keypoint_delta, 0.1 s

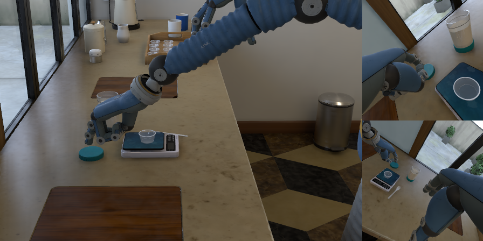R 152 413 1691, 0 100 0, -100 0 -2, 154, tips 26 -17 196, 37 167 199, 7 168 200, -22 168 194. L -192 668 1352, -6 100 2, 97 6 -25, 0, tips 56 -124 151, 50 -176 193, 9 -64 103, -18 -60 95. Camera 717, 0 39 92, 100 0 0

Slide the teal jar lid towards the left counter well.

R500500500500500500500500500 L501500500498500500498500500t500500501i500500500m500500500r500500500
